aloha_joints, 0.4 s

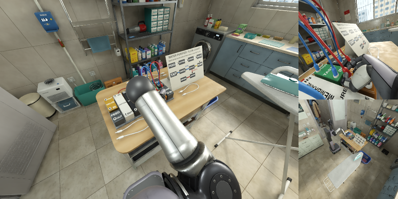R joints 113 -10 -30 104 21 45 95, 589 -355 855, 88 7 -47, 11 -99 6, 3, tips 14 28 90, 15 49 92, 5 38 53, -8 36 47. Torso joints 704. Base. Head -28 48. Camera 121 -39 1375, 59 -32 -74, -47 -88 0
[1.974, -0.179, -0.515, 1.821, 0.358, 0.788, 1.667, 0.04, 0.014, 0.028, 0.090, 0.015, 0.049, 0.092, 0.005, 0.038, 0.053, -0.008, 0.036, 0.047, 0.704, 0.000, 0.000, 0.000, -0.494, 0.836]

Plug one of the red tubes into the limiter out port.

[1.947, -0.192, -0.523, 1.814, 0.393, 0.814, 1.649, 0.00, 0.015, 0.038, 0.085, 0.018, 0.037, 0.085, 0.005, 0.038, 0.053, -0.008, 0.036, 0.047, 0.704, 0.000, 0.000, 0.000, -0.492, 0.836]
